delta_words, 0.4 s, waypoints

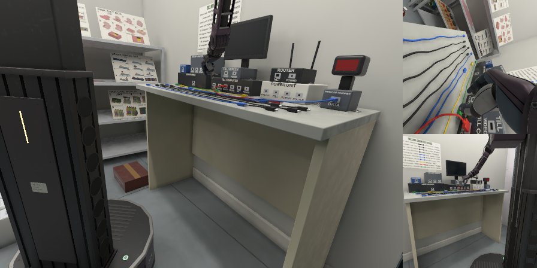R 40 9 950, 26 88 41, -63 -17 76, 15, tips 13 20 105, 13 58 105, 5 37 62, -8 33 55, -18 33 49. Base. Camera 939, 2 31 95, 100 -6 0

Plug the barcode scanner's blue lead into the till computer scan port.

R left 21 down 3 away 40 cw 20 tipleft 16t500500500i500500500m500500500r500500499l500500500 B500500500
